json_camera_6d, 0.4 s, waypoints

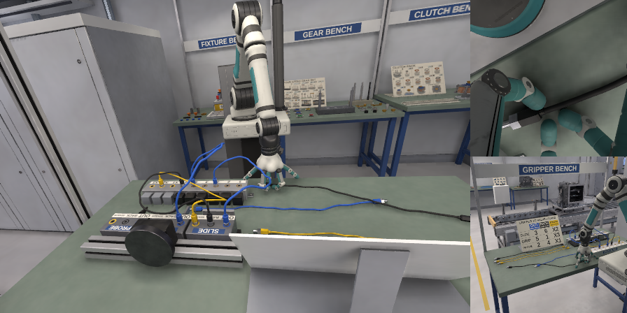R 143 121 854, 11 91 41, -1 41 -91, 22, tips 0 -19 133, 113 -37 129, 11 15 133, -11 16 132, -113 -36 129. Base. Camera 473, -11 -91 -41
{"arm": {"position": [0.143, 0.121, 0.854], "rotation": [0.994, -0.094, -0.049, -0.005, 0.412, -0.911], "gripper": 0.022, "thumb": [0.000, -0.019, 0.133], "index": [0.113, -0.037, 0.129], "middle": [0.011, 0.015, 0.133], "ring": [-0.011, 0.016, 0.132], "little": [-0.113, -0.036, 0.129]}, "base": [0.000, 0.000, 0.000]}

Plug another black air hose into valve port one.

{"arm": {"position": [0.143, 0.121, 0.854], "rotation": [0.994, -0.094, -0.049, -0.006, 0.412, -0.911], "gripper": 0.007, "thumb": [0.000, -0.010, 0.133], "index": [0.113, -0.036, 0.129], "middle": [0.006, 0.008, 0.133], "ring": [-0.006, 0.009, 0.133], "little": [-0.112, -0.036, 0.129]}, "base": [0.000, 0.000, 0.000]}
